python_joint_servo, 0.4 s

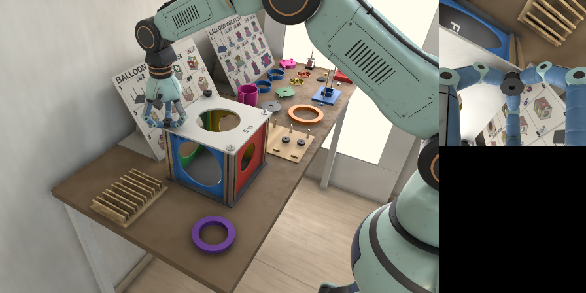R joints 1 42 68 0 62 -2, 609 -9 198, 0 0 -100, 100 1 0, 22, tips 0 -19 132, 17 8 132, -16 10 132. Torso joints 280. Base. Camera 101 562 690, 41 -68 -60, -86 -51 0
arm.servo_j([0.015, 0.739, 1.187, 0.004, 1.084, -0.029])
arm.gripper.move(0.022)
arm.move_thumb(0.000, -0.019, 0.132)
arm.move_index(0.017, 0.008, 0.132)
arm.move_middle(-0.016, 0.010, 0.132)
torso.move(0.280)
base.move(0.000, 0.000, 0.000)

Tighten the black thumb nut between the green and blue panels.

arm.servo_j([0.017, 0.737, 1.189, 0.006, 1.083, 0.867])
arm.gripper.move(0.007)
arm.move_thumb(0.000, -0.014, 0.129)
arm.move_index(0.008, 0.005, 0.127)
arm.move_middle(-0.008, 0.004, 0.127)
